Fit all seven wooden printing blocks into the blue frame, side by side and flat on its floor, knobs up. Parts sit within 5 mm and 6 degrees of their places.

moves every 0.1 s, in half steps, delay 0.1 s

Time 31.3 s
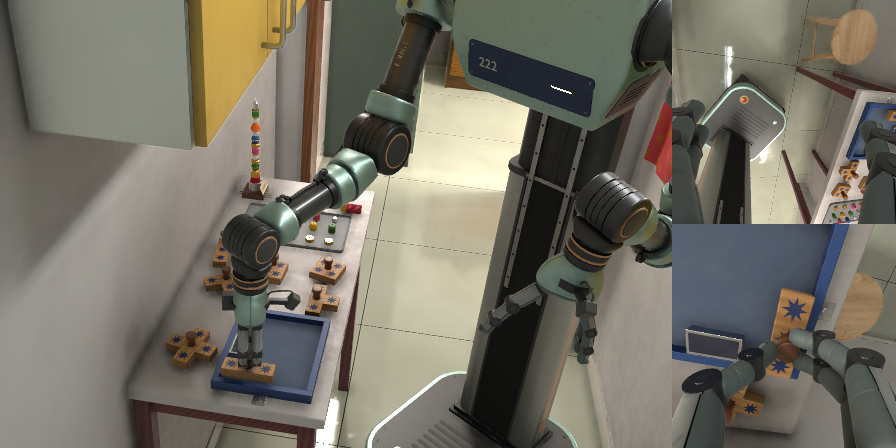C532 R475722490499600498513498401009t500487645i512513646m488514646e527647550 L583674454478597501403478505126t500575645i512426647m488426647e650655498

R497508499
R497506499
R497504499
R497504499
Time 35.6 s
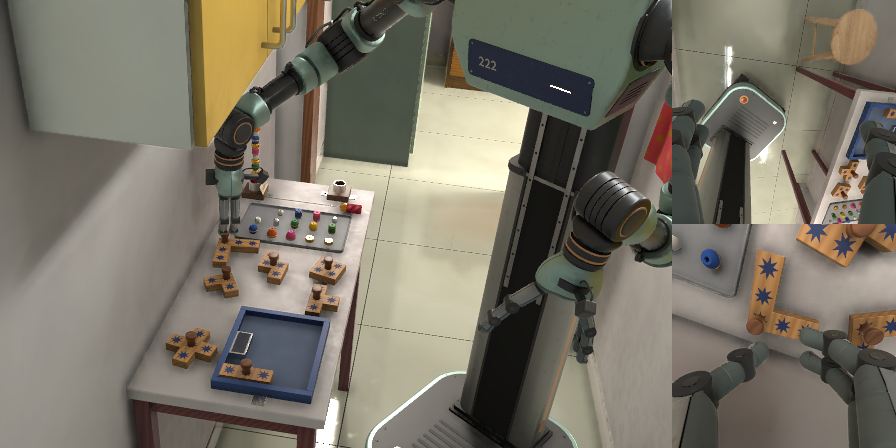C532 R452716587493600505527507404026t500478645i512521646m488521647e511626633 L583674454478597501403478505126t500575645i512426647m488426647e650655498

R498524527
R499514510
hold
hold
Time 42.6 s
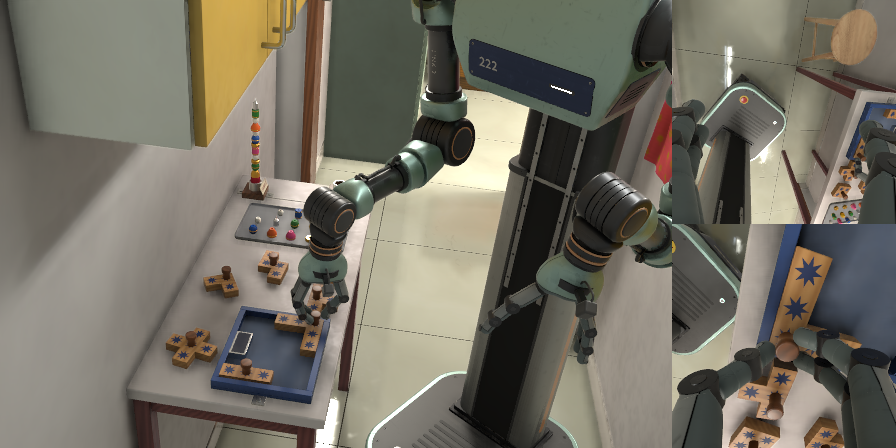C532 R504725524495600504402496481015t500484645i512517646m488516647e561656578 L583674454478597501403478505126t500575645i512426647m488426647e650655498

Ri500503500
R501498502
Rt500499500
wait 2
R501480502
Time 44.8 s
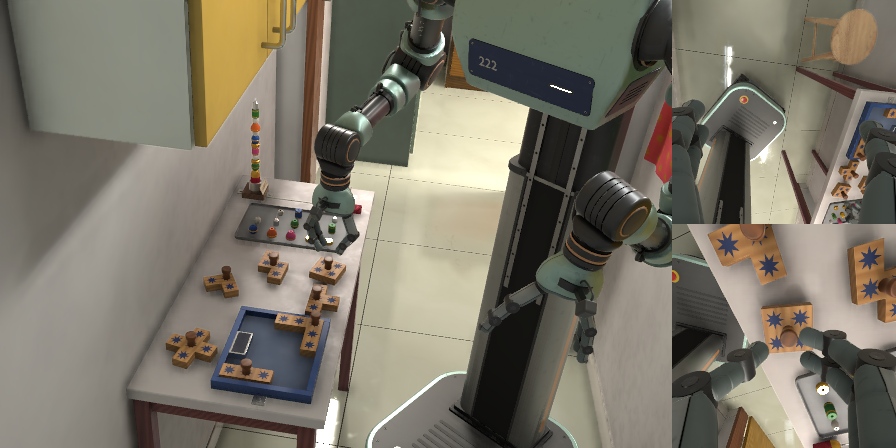C532 R509718570500600500411500545026t500478645i512521646m488522647e551638634 L583674455478597500403478505126t500575645i512426647m488426647e650655498

hold
hold
hold
R500514500
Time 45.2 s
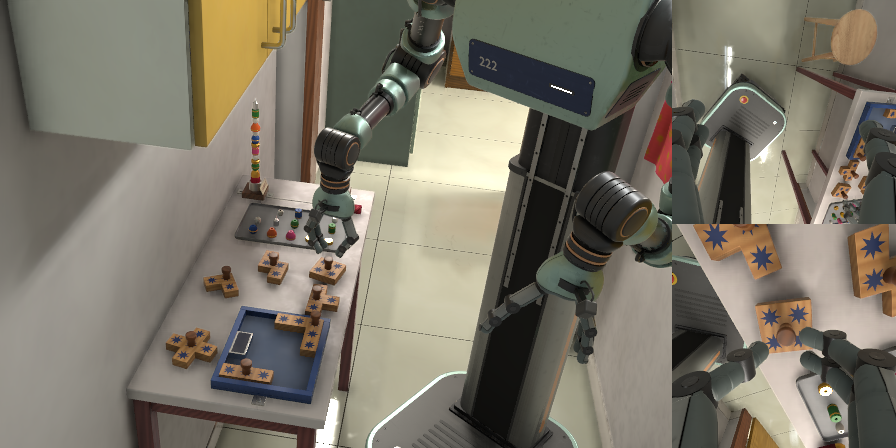C532 R509720572500600500411500547026t500478645i512521646m488522647e551637634 L583674454478597501403478505126t500575645i512426647m488426647e650655498

R502528499t500502500i500497500m500497499
R502528499t500503499i500497499m500496499
R500522500t500502500i500497500m500496500
R500514500t500503500i500496500m500496500
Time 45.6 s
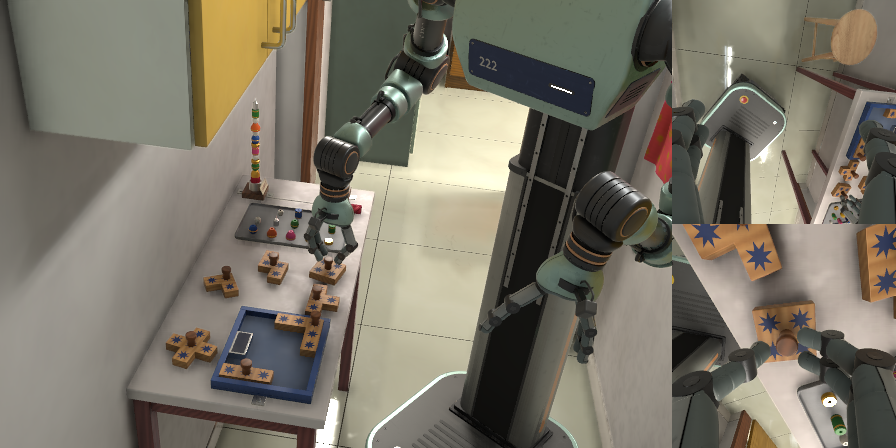C532 R509726571500600500411500547021t500480645i512519646m488518646e554640631 L583674454478597501403478505126t500575645i512426647m488426647e650655498

Rt500503501m500496501
R501502502t500503501i500496500m500495500
Rt500504500i500496500m500495500
Rt500505500i500496500m500494499
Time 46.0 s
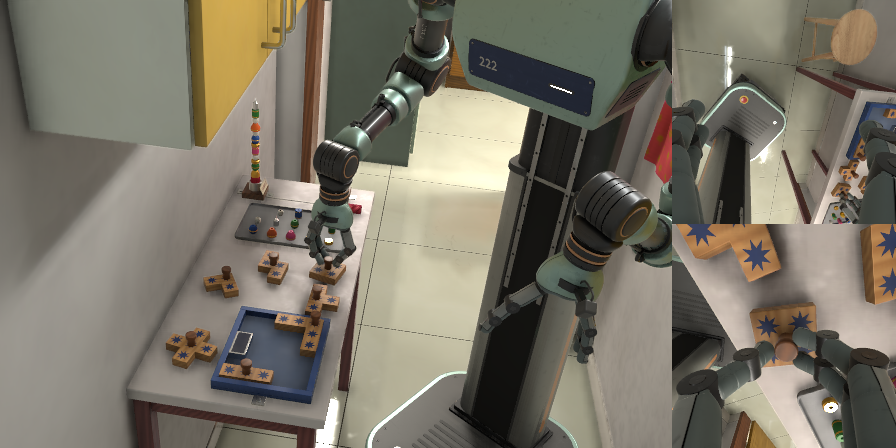C532 R509727572500600500411500546014t500483646i512515646m488514647e554640631 L583674454478597501403478505126t500575645i512426647m488426647e650655498

R502498499t500503499i500499500m500498499
Rt500508497i500495498m500494498
Rt500514493i500490495m500490495
Rt500515493i500488495m500488495
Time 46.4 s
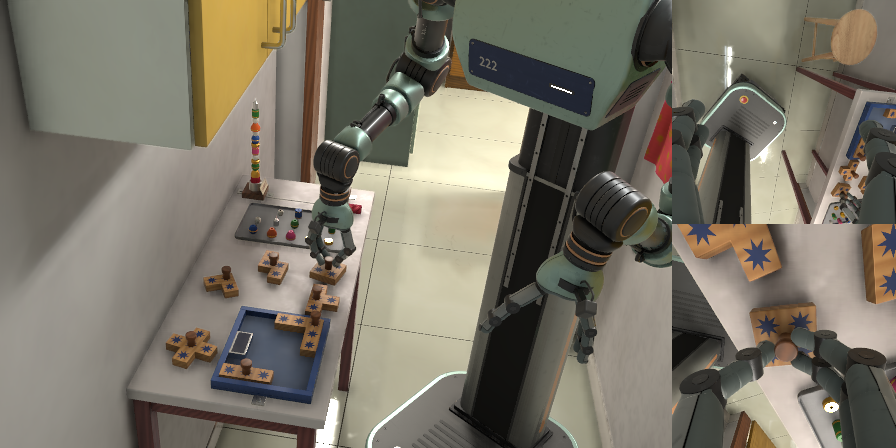C532 R509727571500600500411500546011t500485645i512514646m488513647e554640631 L583674454478597501403478505126t500575645i512426647m488426647e650655498

Rt500515493m500487495
hold
hold
R500480500
R500460500
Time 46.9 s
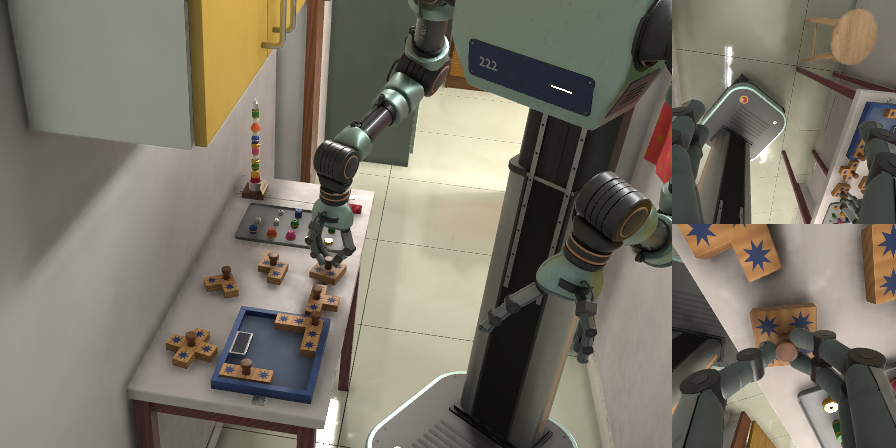C532 R509725571500600500411500547010t500486645i512513646m488512646e554640631 L583674454478597501403478505126t500575645i512426647m488426647e650655498

R500448500
R497442495501498502500
R488446481501494502500
R479456471500492500500
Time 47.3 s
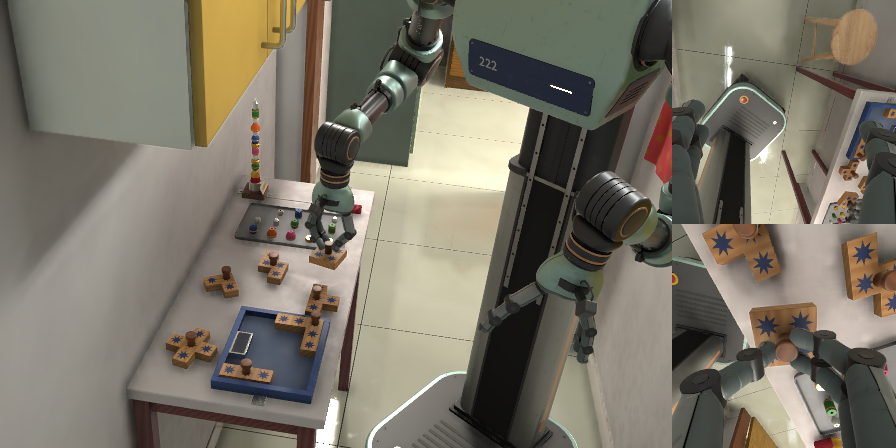C532 R508714570499600500411499545010t500486645i512513646m488512646e549637635 L583674454478597500403478505126t500575645i512426647m488426647e650655498

R468466452500490500500
R456476438501488502500
R449486426501488502500
R446492421501488502500
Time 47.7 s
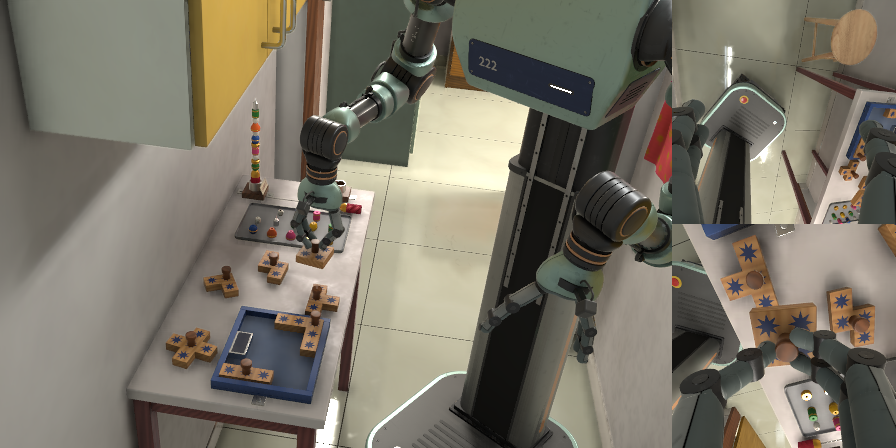C532 R500709559498600500408498538010t500486645i512513646m488512646e546643627 L583674454478597500403478505126t500575645i512426647m488426647e650655498

R445496419499486503500
R444498417499486503500
R443500420501486502500
R444500422501486502500
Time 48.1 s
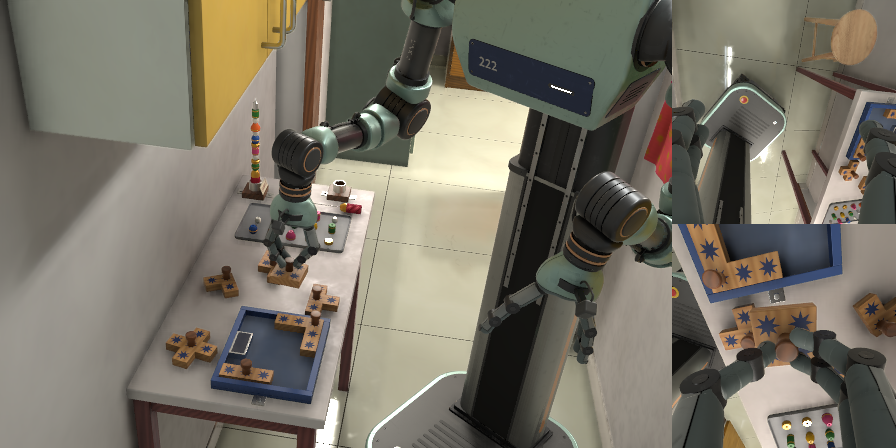C532 R488709541498600501404498529010t500486645i512513646m488512646e542653604 L583674454478597500403478505126t500575645i512426647m488426647e650655498

R450506427500488504500
R457514439500490504500
R472524459499492503500
R483532477
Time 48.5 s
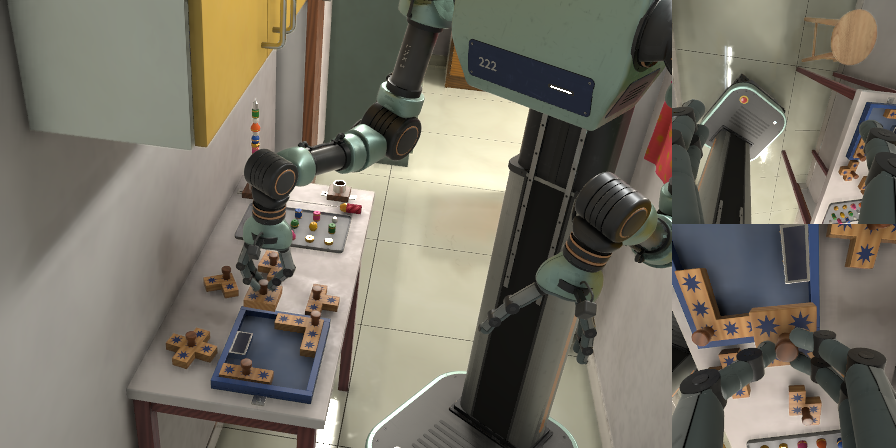C532 R477711525496600501402496520010t500486645i512513646m488512646e536655584 L583674454478597501403478505126t500575645i512426647m488426647e650655498

R495534492498498501500
R499530498
R501518502
R501504502
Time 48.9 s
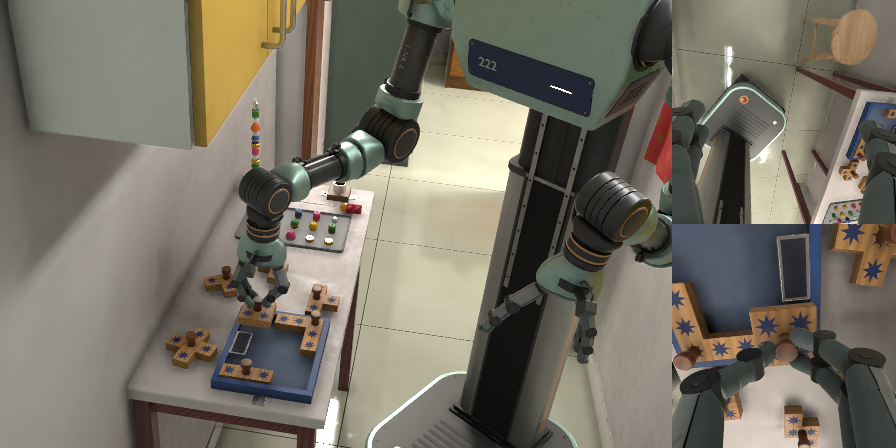C532 R476719523496600501402496518010t500486645i512513646m488512646e534655580 L583674454478597501403478505126t500575645i512426647m488426647e650655498

hold
hold
R501500502503500501500
R503502501504500500500
R502504499504500500500
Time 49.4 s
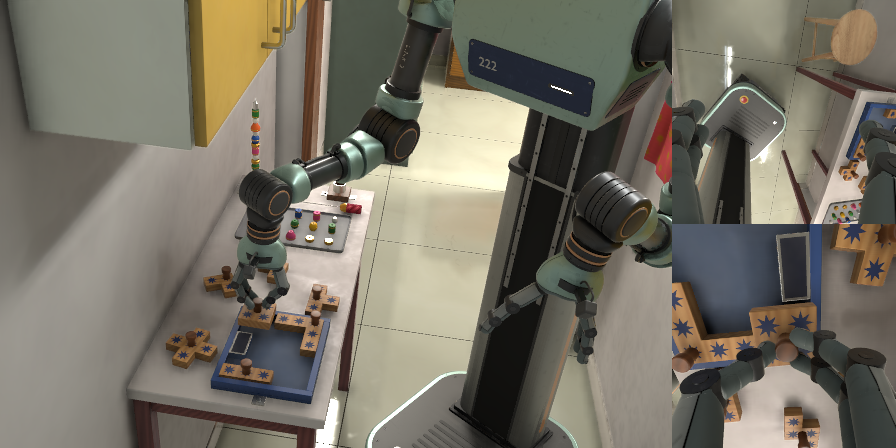C532 R476719523496600502402495518010t500486645i512513646m488512646e534655579 L583674454478597501403478505126t500575645i512426647m488426647e650655498

R501508502
R501510502
R503512501
R501514502
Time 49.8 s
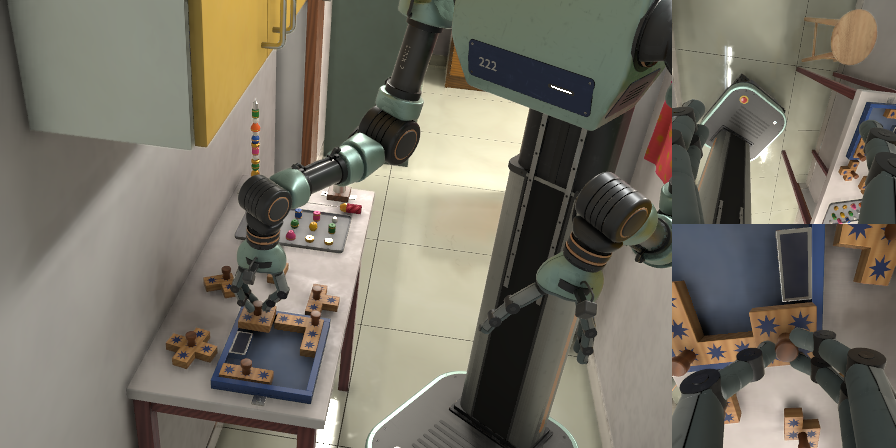C532 R476722523496600503402495518010t500486645i512513646m488512646e534655577 L583674454478597501403478505126t500575645i512426647m488426647e650655498

R499516503
R499510503
R501506502
hold
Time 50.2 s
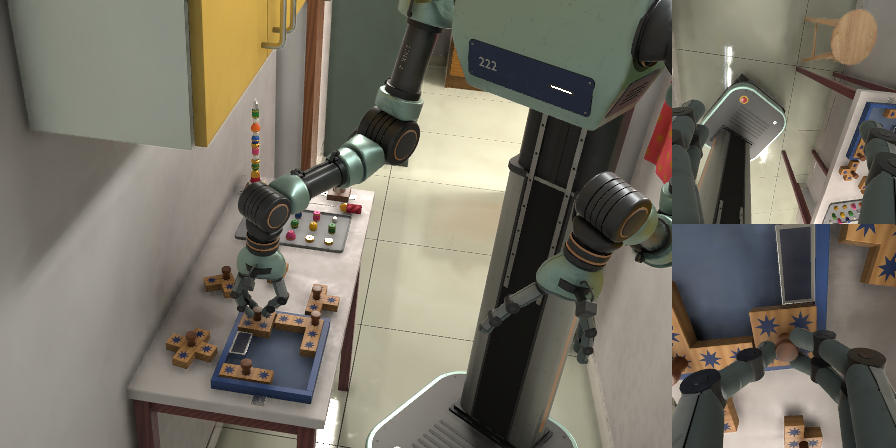C532 R476725524496600503402495518010t500486645i512513646m488512646e534655577 L583674454478597501403478505126t500575645i512426647m488426647e650655498

hold
hold
Rt500507497i500494498m500493497
Rt500501500i500499500m500499500
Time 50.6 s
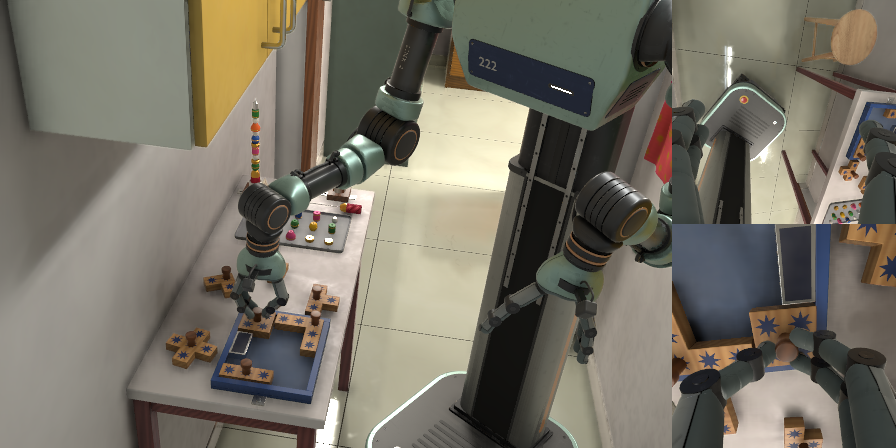C532 R476725524496600503402495518010t500486645i512513646m488512646e534655577 L583674454478597501403478505126t500575645i512426647m488426647e650655498

Rt500499500i500501500m500502500
Rt500498500i500503500m500503500
Rt500497500i500504500m500504500
Rt500494500i500506500m500507500
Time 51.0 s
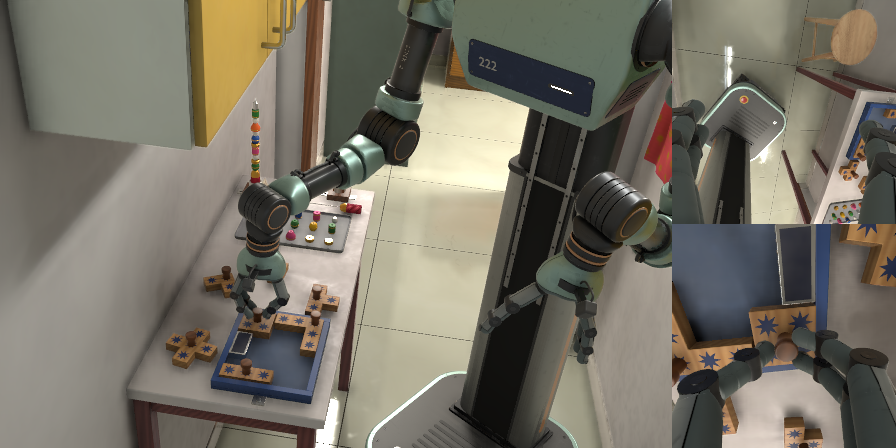C532 R476725524496600503402495518015t500483645i512515646m488515647e534655577 L583674454478597501403478505126t500575645i512426647m488426647e650655498

Rt500495500
hold
hold
hold
hold
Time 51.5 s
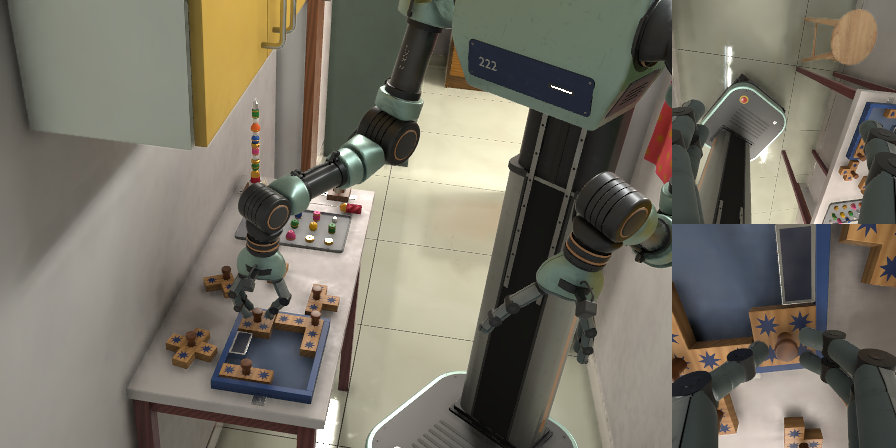C532 R476725524496600503402495518026t500478645i512521646m488521647e534655577 L583674454478597501403478505126t500575645i512426647m488426647e650655498

hold
R501480502
R501464502500498500500
R507458507500488500500
R517460515501472497500
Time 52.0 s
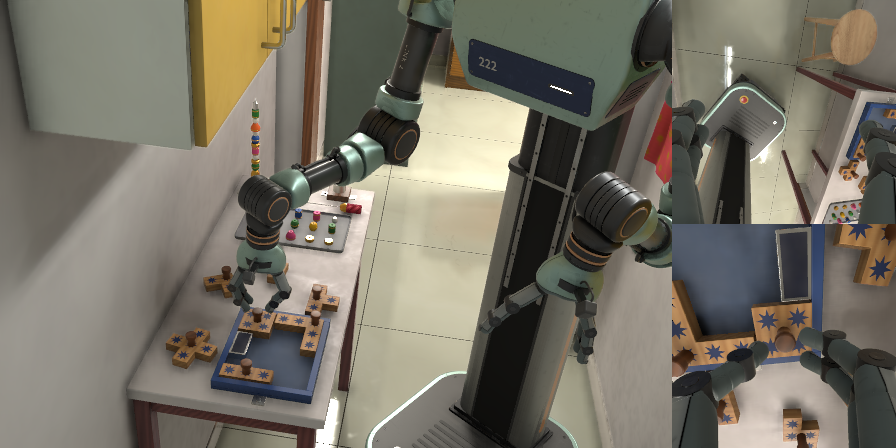C532 R476720524496600503401495516026t500478645i512521646m488521647e534655578 L583674454478597501403478505126t500575645i512426647m488426647e650655498

R534466528501450497500
R548478539501432497500
R557488547501424494500
R561494549501422494500
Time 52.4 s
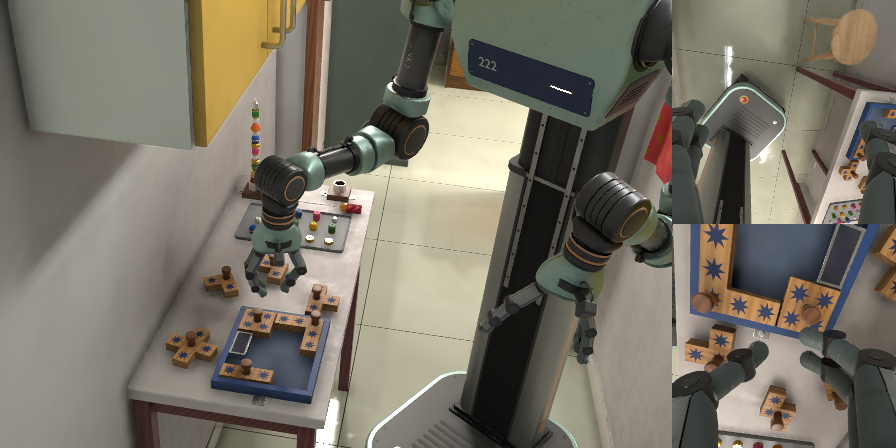C532 R484714530497600502403497475026t500478645i512521646m488521647e540656585 L583674454478597501403478505126t500575645i512426647m488426647e650655498

R560500547500420496500
R559504546500420496500
R556510545499422498500
R551518541499428498500
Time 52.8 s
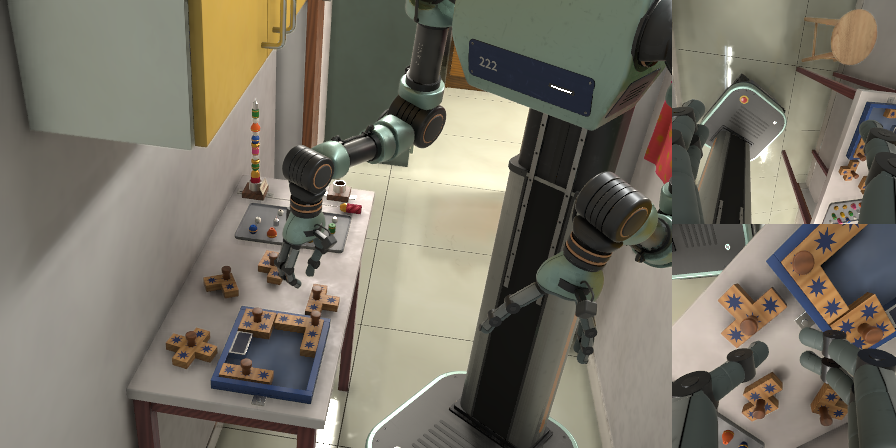C532 R498715542499600500439500420026t500478645i512521646m488521647e552654601 L583674454478597501403478505126t500575645i512426647m488426647e650655498

R536524527499448498500
R518524514499470498500
R507516507
hold
